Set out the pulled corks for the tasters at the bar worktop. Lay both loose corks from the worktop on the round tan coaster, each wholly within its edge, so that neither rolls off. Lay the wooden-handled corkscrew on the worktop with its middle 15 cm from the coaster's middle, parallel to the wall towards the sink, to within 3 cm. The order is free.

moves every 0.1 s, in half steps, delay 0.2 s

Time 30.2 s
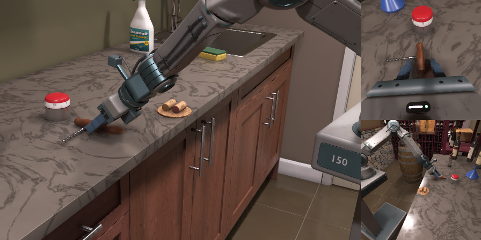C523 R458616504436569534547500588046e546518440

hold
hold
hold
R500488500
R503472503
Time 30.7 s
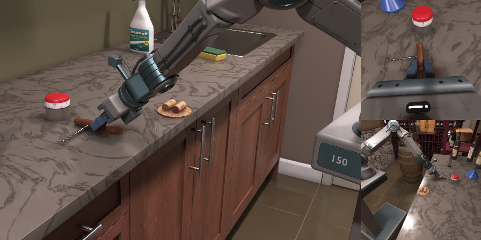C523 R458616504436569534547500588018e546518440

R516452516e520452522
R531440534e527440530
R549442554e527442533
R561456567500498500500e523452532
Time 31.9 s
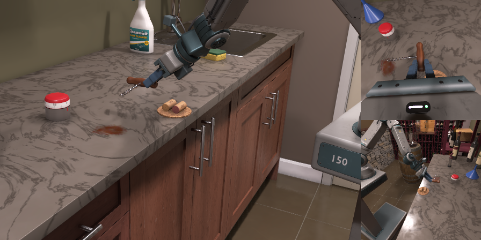C523 R491597539436569533546500589018e555497460

R572504579e490502559
R572506579
R572510579500500500500
R572512579
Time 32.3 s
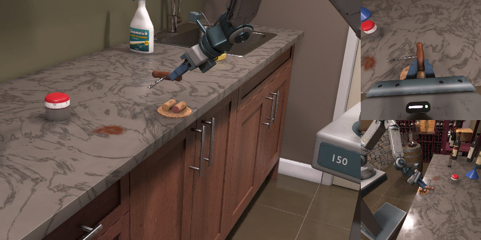C523 R507598556436569533546500589018e553497472

R572518579
R571522575
R561528567
R549532554
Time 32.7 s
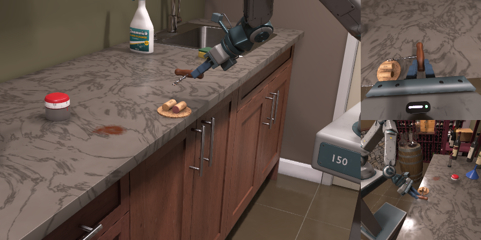C523 R523602572436569533546500589018e550502488

R531532534
R516526516
R506516505
hold
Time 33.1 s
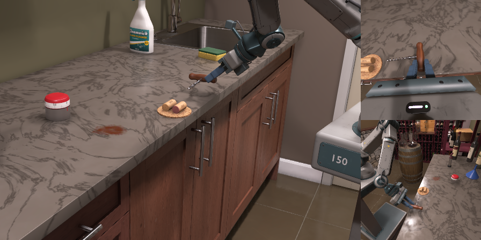C523 R530608580436569533546500589018e548508498

hold
hold
R502508501
R503518503500498500500
R505526504
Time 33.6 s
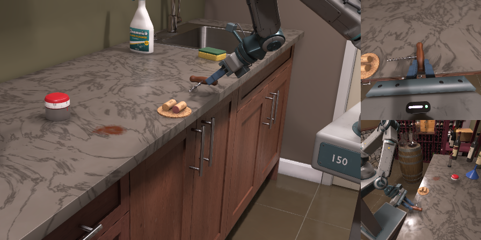C523 R530609580436569533546500589018e547509499

R503526503
R502520501
R500512500
R500506500
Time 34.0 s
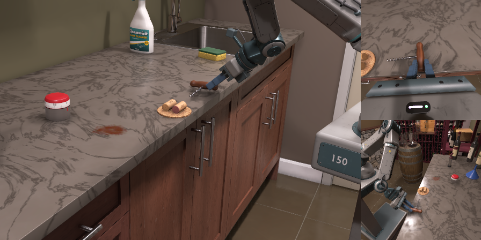C523 R531614581435569533545500589018e545514502

hold
hold
hold
R501498498500500500522
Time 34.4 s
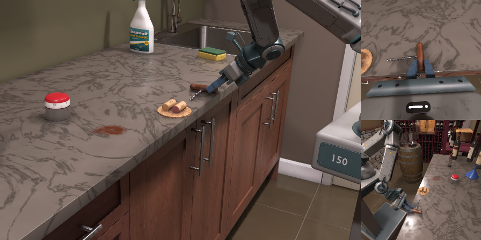C523 R531615581435569533545500589018e545514502

hold
R500500500
hold
hold
hold
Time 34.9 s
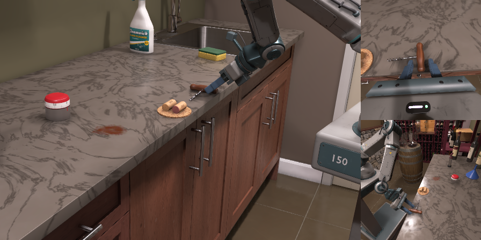C523 R531615581435569533545500589040e545514502

R508482496
R518460491
R528430485
R537412481
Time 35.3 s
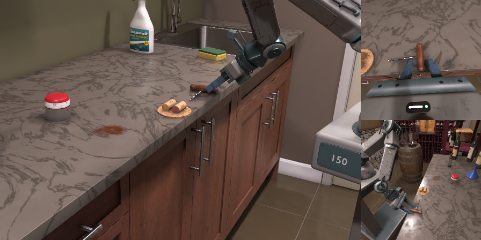C523 R533612580435569533545500589040e547511501

R539408481
R537418484
R526440488
R515460492
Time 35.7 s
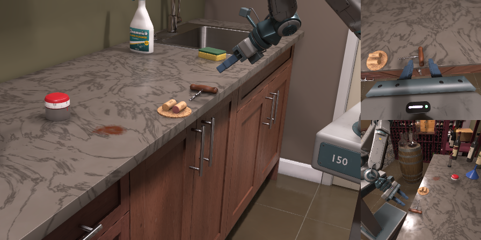C523 R541593576435569533545500589040e558494493

R507480498
R503494500
hold
hold
